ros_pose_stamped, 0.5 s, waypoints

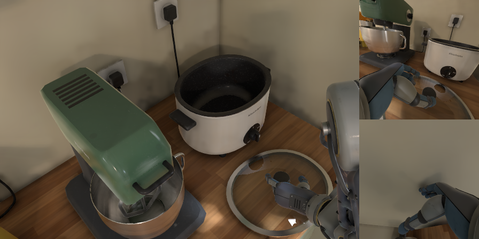R 407 -440 453, 99 -13 -7, -15 -89 -43, 81, tips 13 -10 103, 18 89 104, 3 90 105, -11 90 102. L 567 -165 102, 54 -65 -54, -77 -64 0, 42, tips 13 -3 104, 13 -78 105, 5 -37 62, -9 -34 55. Camera 381 275 758, 56 -43 -71, -66 -75 -7
right_pose: {position: {x: 0.4074, y: -0.4396, z: 0.4526}, orientation: {x: -0.701, y: 0.210, z: -0.674, w: 0.106}}
right_gripper: {position: 0.0806}
right_thumb: {thumb_x: 0.0125, thumb_y: -0.0103, thumb_z: 0.1033}
right_index: {index_x: 0.0178, index_y: 0.0890, index_z: 0.1043}
right_middle: {middle_x: 0.0033, middle_y: 0.0896, middle_z: 0.1053}
right_ring: {ring_x: -0.0106, ring_y: 0.0899, ring_z: 0.1022}
left_pose: {position: {x: 0.5674, y: -0.1653, z: 0.1022}, orientation: {x: 0.794, y: -0.371, z: 0.437, w: 0.203}}
left_gripper: {position: 0.0421}
left_thumb: {thumb_x: 0.0130, thumb_y: -0.0026, thumb_z: 0.1044}
left_index: {index_x: 0.0129, index_y: -0.0781, index_z: 0.1050}
left_middle: {middle_x: 0.0049, middle_y: -0.0365, middle_z: 0.0620}
left_ring: {ring_x: -0.0087, ring_y: -0.0336, ring_z: 0.0551}

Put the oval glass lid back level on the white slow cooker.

right_pose: {position: {x: 0.4073, y: -0.4394, z: 0.4527}, orientation: {x: -0.701, y: 0.210, z: -0.674, w: 0.106}}
left_pose: {position: {x: 0.5825, y: -0.1836, z: 0.0582}, orientation: {x: 0.793, y: -0.372, z: 0.437, w: 0.202}}
left_gripper: {position: 0.0270}
left_thumb: {thumb_x: 0.0130, thumb_y: -0.0151, thumb_z: 0.1039}
left_index: {index_x: 0.0134, index_y: -0.0630, index_z: 0.1045}
left_middle: {middle_x: 0.0049, middle_y: -0.0365, middle_z: 0.0615}
left_ring: {ring_x: -0.0087, ring_y: -0.0343, ring_z: 0.0545}
